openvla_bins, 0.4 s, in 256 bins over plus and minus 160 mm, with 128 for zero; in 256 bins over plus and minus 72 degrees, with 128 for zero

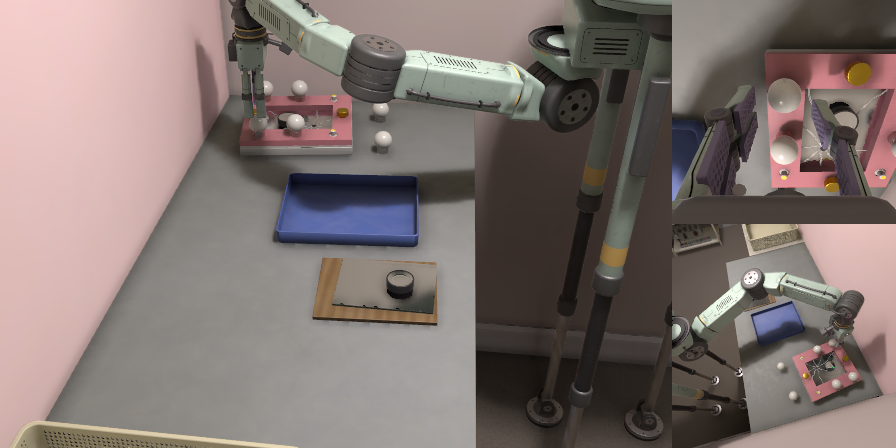R -167 -254 1679, 1 82 57, 1 -57 82, 52. Base. Camera 860, -2 -82 -57

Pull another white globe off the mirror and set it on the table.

129 141 138 128 128 128 110 128 128 128
